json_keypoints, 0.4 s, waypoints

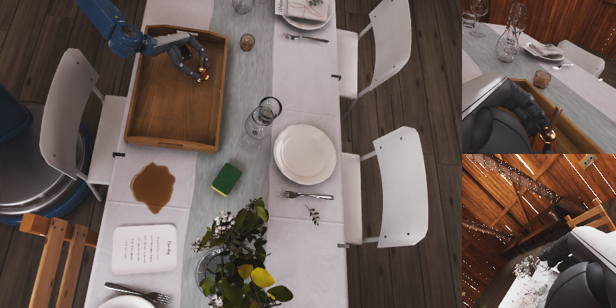R 743 -88 402, 54 82 -17, 84 -55 1, 136, tips 21 -15 175, 30 148 177, 6 149 178, -18 150 173, -40 147 146. L 406 716 49, 74 26 -63, 34 -94 0, 31, tips 22 -38 176, 34 -88 178, 9 -92 178, -15 -61 80, -31 -59 72. Camera 930 240 1101, -18 31 -93, 65 75 12
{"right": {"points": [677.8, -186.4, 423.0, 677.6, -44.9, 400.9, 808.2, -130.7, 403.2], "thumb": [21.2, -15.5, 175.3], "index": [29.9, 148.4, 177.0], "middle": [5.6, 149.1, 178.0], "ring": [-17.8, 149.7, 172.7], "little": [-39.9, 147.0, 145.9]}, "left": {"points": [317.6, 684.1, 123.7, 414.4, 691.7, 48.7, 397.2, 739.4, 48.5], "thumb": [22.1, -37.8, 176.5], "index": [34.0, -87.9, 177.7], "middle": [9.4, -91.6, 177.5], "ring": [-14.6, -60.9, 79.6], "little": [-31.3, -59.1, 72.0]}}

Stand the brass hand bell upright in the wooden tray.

{"right": {"points": [677.7, -186.3, 422.8, 677.6, -44.8, 400.9, 808.2, -130.7, 403.2]}, "left": {"points": [317.7, 684.2, 120.0, 412.0, 698.6, 45.0, 399.8, 732.7, 44.9], "thumb": [24.3, -57.7, 171.5], "index": [32.5, -79.1, 174.9], "middle": [8.9, -82.2, 173.9], "ring": [-15.0, -61.3, 79.4], "little": [-30.2, -58.5, 72.6]}}
